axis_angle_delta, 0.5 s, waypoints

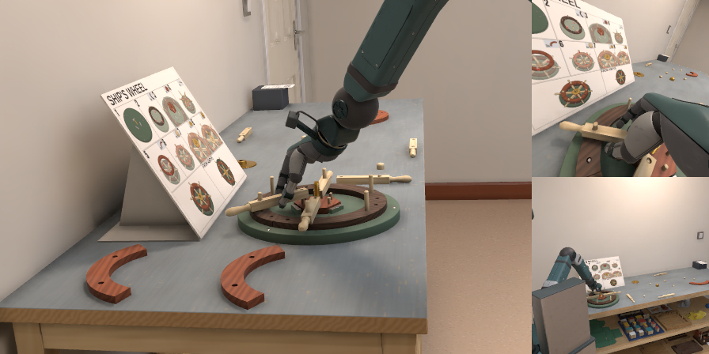R 348 -594 52, 49 -9 -87, -18 -98 0, 19, tips 15 23 124, 15 70 126, 6 43 74. Base. Camera 748 597 417, -29 -92 -25, -95 32 -7

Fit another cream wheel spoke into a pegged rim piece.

position: 0.0 0.0 -0.2; rotation: 0.90 -0.27 -0.33 0.3; gripper: 0.3; thumb: 0.0 0.9 0.0; index: 0.1 -1.3 0.0; middle: 0.0 0.0 0.0
base: 0.0 0.0 0.0
